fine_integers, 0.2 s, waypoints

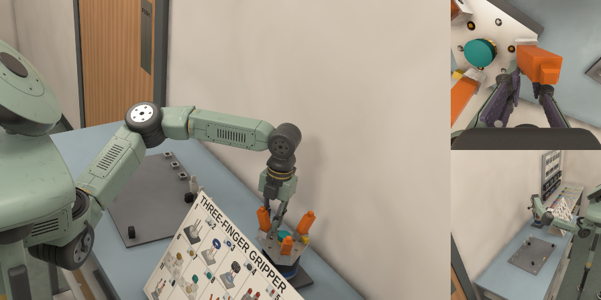R 744 -109 133, 0 -1 -100, -43 90 -1, 17. Base. Camera -15 -936 1014, 49 70 -52, 84 -53 9
74353,-10879,13326,6990,-30600,110,1741,0,0,0

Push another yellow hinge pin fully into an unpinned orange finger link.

74362,-10877,13325,6991,-30597,110,2944,-1,9,5
